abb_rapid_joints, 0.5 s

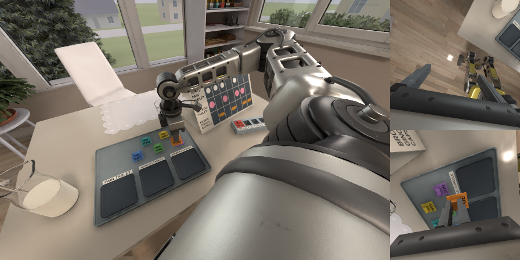R joints 100 63 -113 120 -93 75 -8, 373 -259 851, 1 1 -100, -89 45 0, 13. L joints 35 127 -3 128 136 -97 28, 221 337 1107, 0 0 -100, 0 -100 0, 110. Torso joints 357. Base. Head -48 46. Camera 94 -60 1232, 47 -52 -72, -74 -67 0
T_ROB_R: MoveAbsJ [100.3,63.3,-112.8,119.8,-92.8,75.5,-7.6], vmax, fine, tool0;
T_ROB_R: g_MoveTo 13.2;
T_ROB_L: MoveAbsJ [34.9,126.8,-2.9,128.4,136.5,-96.6,28.5], vmax, fine, tool0;
T_ROB_L: g_MoveTo 110.0;
Set_torso [357.5];
Set_base [0.0,0.0,0.0];
Set_head [-48.1,45.8];

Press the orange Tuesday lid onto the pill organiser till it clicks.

T_ROB_R: MoveAbsJ [101.2,88.4,-112.4,123.9,-95.9,80.6,-25.1], vmax, fine, tool0;
T_ROB_R: g_MoveTo 10.5;
Set_base [0.1,0.0,0.0];
